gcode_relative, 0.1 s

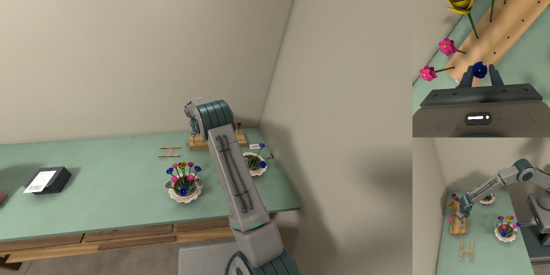R 734 88 108, 25 -24 -94, -70 -71 0, 36. Base. Camera 7 142 736, 74 -7 -67, -10 -100 0

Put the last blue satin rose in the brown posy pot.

G91 G1 X-2.1 Y-0.8 Z16.0 A0.0 B0.0 C0.0 S29.8
